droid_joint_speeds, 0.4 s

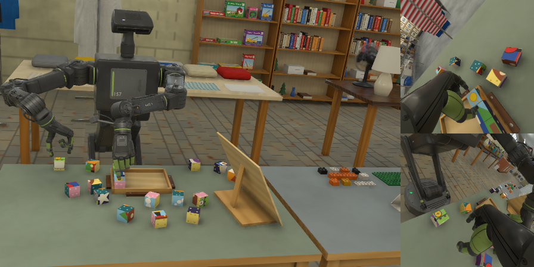R joints 73 55 -66 77 115 -97 -88, 463 -299 103, 1 -1 -100, -38 92 -1, 34, tips 15 13 124, 15 80 125, 7 43 75, -10 41 66, -21 39 59. L joints 87 -8 -90 51 62 -74 53, 592 -97 77, -15 10 -98, -98 14 17, 32, tips 15 -14 124, 15 -79 125, 6 -44 71, -10 -41 62, -21 -40 56. Torso joints 318. Base. Camera 2011 -310 742, -89 32 -33, 30 95 11

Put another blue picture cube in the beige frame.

[0.00, 0.00, 0.00, 0.00, 0.00, 0.00, -0.01, 0.65, 0.000, 0.000, 0.000, 0.000, 0.000, 0.000, 0.000, 0.000, 0.000, 0.000, 0.000, 0.000, 0.000, 0.000, 0.000, 0.15, 0.28, -0.22, 0.87, -0.16, 0.06, -0.37, 0.65, 0.000, 0.000, 0.000, 0.000, 0.000, 0.000, 0.000, 0.000, 0.004, 0.000, 0.000, 0.006, -0.001, 0.000, 0.004, 0.003, 0.000, 0.000, 0.000]
